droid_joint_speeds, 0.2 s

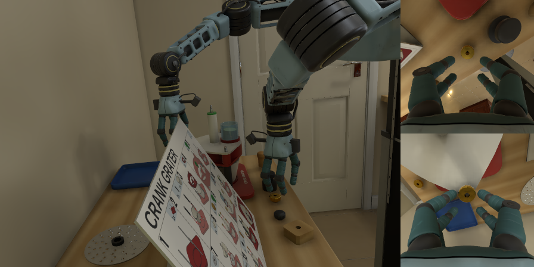R joints 92 6 -123 53 -68 66 151, 576 -71 155, 0 0 -100, 33 94 0, 35, tips 18 -26 131, 19 26 131, -19 26 131, -19 -26 131. L joints 76 31 -119 116 -120 65 -33, 304 86 55, -1 1 -100, -63 -78 0, 42, tips 18 29 131, 19 -29 131, -19 -29 131, -19 29 131. Torso joints 808. Base. Camera 485 810 414, 2 -96 -27, -99 1 -10

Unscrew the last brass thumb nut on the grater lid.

[0.01, 0.02, 0.00, 0.03, -0.01, 0.00, 0.01, 0.68, 0.000, 0.000, 0.000, 0.000, 0.000, 0.000, 0.000, 0.000, 0.000, 0.000, 0.000, 0.000, 0.00, 0.00, 0.00, 0.00, 0.00, 0.00, 0.00, 0.62, 0.000, 0.000, 0.000, 0.000, 0.000, 0.000, 0.000, 0.000, 0.000, 0.000, 0.000, 0.000, 0.000, 0.000, 0.000, 0.00]
